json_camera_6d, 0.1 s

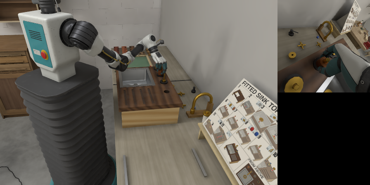R 152 -148 1361, 1 85 53, 62 41 -67, 29, tips 14 24 124, 24 68 126, 6 68 125, -11 43 56, -22 42 51. Base. Camera 786, 1 -84 -54
{"arm": {"position": [0.152, -0.148, 1.361], "rotation": [0.787, -0.339, 0.515, 0.617, 0.413, -0.670], "gripper": 0.029, "thumb": [0.014, 0.024, 0.124], "index": [0.024, 0.068, 0.126], "middle": [0.006, 0.068, 0.125], "ring": [-0.011, 0.043, 0.056], "little": [-0.022, 0.042, 0.051]}, "base": [0.000, 0.000, 0.000]}

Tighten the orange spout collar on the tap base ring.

{"arm": {"position": [0.152, -0.148, 1.361], "rotation": [0.702, -0.386, 0.599, 0.712, 0.371, -0.596], "gripper": 0.033, "thumb": [0.014, 0.021, 0.124], "index": [0.024, 0.071, 0.126], "middle": [0.006, 0.071, 0.125], "ring": [-0.011, 0.043, 0.056], "little": [-0.021, 0.041, 0.051]}, "base": [0.000, 0.000, 0.000]}
